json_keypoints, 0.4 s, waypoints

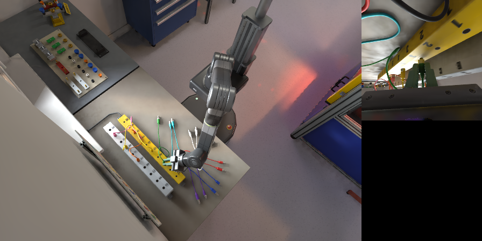R 626 139 62, 46 -55 -70, 77 64 0, 13. Base. Camera 808 355 1302, -31 -25 -92, -71 71 5
{"arm": {"points": [571.6, 205.0, 145.3, 613.6, 128.4, 61.5, 638.8, 149.1, 61.5]}, "base": [0.0, 0.0, 0.000]}

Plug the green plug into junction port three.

{"arm": {"points": [571.6, 204.2, 134.8, 618.0, 131.9, 50.4, 633.7, 144.9, 50.4]}, "base": [0.0, 0.1, 0.000]}
